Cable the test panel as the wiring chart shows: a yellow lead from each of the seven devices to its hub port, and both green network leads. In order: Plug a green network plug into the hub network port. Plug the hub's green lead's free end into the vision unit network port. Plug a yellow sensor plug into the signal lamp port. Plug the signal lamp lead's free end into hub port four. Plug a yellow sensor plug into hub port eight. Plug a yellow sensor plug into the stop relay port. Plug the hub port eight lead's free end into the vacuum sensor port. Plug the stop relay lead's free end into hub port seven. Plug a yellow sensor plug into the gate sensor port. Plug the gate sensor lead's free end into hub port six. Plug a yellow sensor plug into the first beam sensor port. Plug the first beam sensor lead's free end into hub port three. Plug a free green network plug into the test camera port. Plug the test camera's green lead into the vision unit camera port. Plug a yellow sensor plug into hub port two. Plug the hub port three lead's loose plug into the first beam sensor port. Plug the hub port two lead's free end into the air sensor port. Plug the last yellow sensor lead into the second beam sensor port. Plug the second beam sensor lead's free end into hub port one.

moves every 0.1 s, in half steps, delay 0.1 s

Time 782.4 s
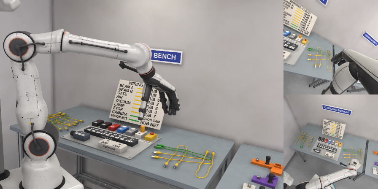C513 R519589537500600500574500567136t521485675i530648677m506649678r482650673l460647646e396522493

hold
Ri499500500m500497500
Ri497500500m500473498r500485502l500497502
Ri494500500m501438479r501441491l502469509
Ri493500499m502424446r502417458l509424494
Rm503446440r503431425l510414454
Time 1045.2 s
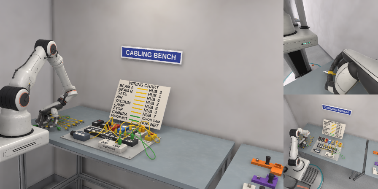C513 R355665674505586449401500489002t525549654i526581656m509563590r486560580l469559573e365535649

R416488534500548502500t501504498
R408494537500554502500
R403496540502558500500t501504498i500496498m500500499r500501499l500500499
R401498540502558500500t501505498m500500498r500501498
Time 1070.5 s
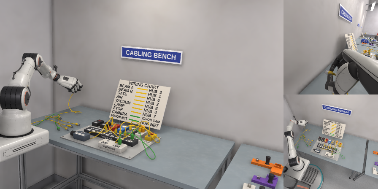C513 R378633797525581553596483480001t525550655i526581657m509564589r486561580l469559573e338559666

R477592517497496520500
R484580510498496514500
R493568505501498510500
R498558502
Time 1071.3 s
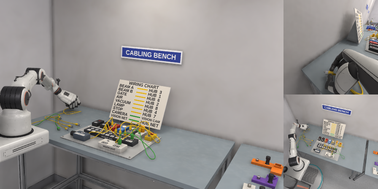C513 R371665802509586551598500481001t525550655i526581657m509564589r486561580l469559573e339581672

Rm500499504r500499503l501499502
Rr500499503l501498503
R503500496m500499504r500499503
R503512496
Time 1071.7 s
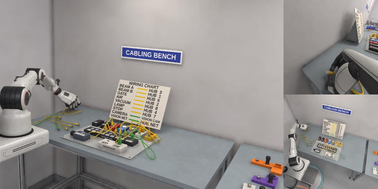C513 R371665802509586550598500481002t525549655i526581656m509563592r486560582l469558574e339581672

R501524496
R500522498
R500514498
R500506498
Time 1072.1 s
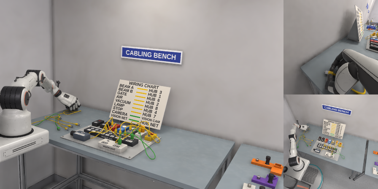C513 R371669802509586550598500481001t525549655i526581656m509562594r486559584l469558575e339584673

R501502496
R501500496
hold
hold
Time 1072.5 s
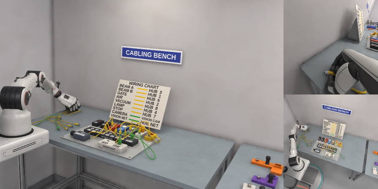C513 R371671802509586550598500481001t525549655i526581656m509562594r486559584l469558575e339585673

hold
Ri500498499m500500501r500500501l500500501
Rt500501500i500499500
Rt500499500i500501500m500500499r500500499l500500499
Rm500500499r500500499l500500499
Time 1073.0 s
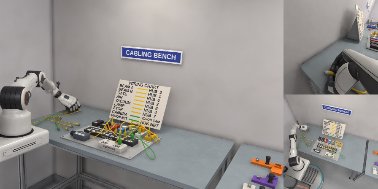C513 R371671802509586550598500481002t525549655i526581657m509562595r486559584l469558576e339585673

Rt500498500i500502500
Rt500497500i500502500
Rt500495500i499505500m500500501r500500501l501500501
Rt500494500i499507500m500499506r500499503l501498503
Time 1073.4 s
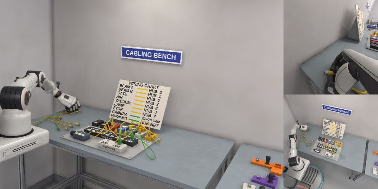C513 R371671802509586550598500481005t525546655i526583657m509562594r486559583l469557575e339585673

Rt500496500m499500508l501499506
Rm499500508r500499503l501499505
Rm500500503r500500503l501500505
Rm500500503r500500503
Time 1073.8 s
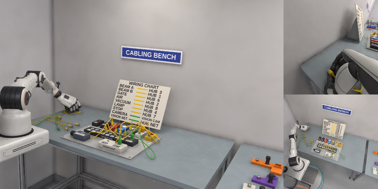C513 R371671802509586550598500481014t525541655i525590657m509562602r486558587l470556581e339585673

Rm500500503r500500503l500500503
Rt500501500r500500503
Rr499500503
hold
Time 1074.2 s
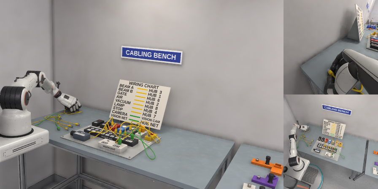C513 R371671802509586550598500481014t525541655i525591657m509561605r486558591l470556584e339585673

Rr500499502
R501494496
R501492496
R500476498
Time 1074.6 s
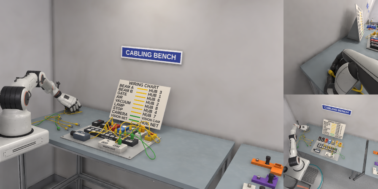C513 R371671802509586550598500481013t525542655i525591657m509561605r486557594l469556585e339585673

R500458498
R501434490
R501420478
R504420462t500501500
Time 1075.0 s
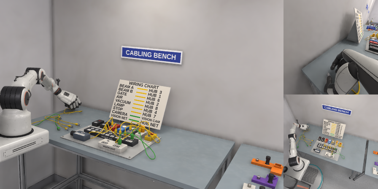C513 R371663801509586551598500482013t525542655i525591657m509561605r486557594l470556585e339578672

R504438442
R505450428
R505452414
R504454402
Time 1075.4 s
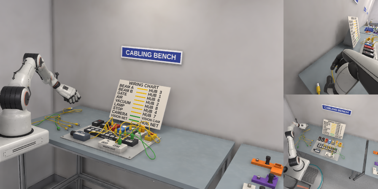C513 R372649790509585551598500482012t525542655i525591657m509561605r486557594l470556585e339555664

R506454394
R506454392
R505462408
R504474434
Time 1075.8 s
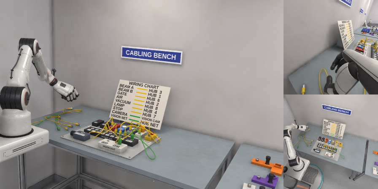C513 R372639769509585552598500482012t525542655i525591657m509561605r486557594l470556585e340533649

R503486464
hold
hold
hold
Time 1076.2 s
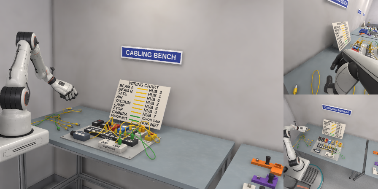C513 R373636760509585551598500482012t525542655i525591657m509561605r486557594l470556585e341526642

R497494495501500496500
R495488491503498490500
R494480485506494485500
R493474481509492479500
